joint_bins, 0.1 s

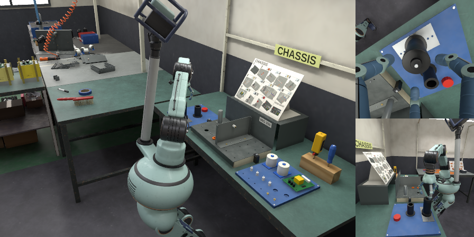R joints -60 50 49 -8 76 31, 318 572 163, 0 -1 -100, 86 51 -1, 77, tips 0 -47 146, 40 24 146, -40 24 146. Torso joints 251. Base. Camera -565 -1111 961, 40 80 -45, 90 -45 0

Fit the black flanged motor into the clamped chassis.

128 129 127 128 127 128 140 128 128 128 128 128 128 128 128 128 128 128 128 128
